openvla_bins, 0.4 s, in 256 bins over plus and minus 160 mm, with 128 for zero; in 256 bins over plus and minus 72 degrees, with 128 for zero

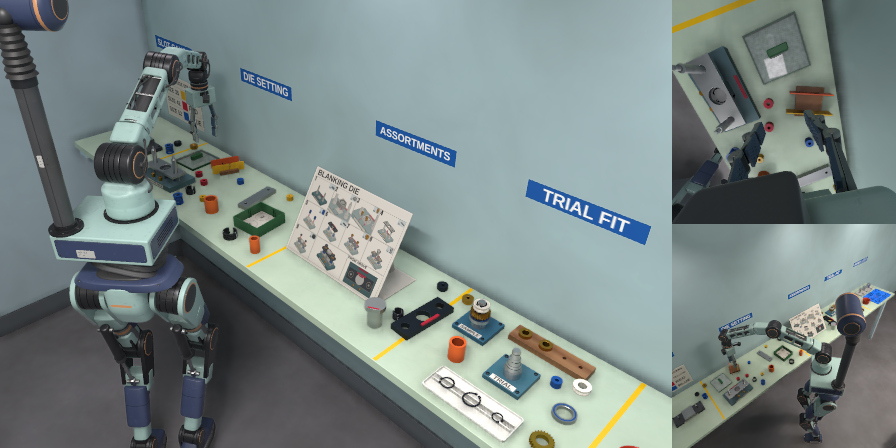R -498 -343 2264, -1 84 54, 75 -35 56, 70. Base. Camera 1089, 0 -85 -53

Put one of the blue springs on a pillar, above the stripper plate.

128 128 128 128 128 128 130 161 174 128
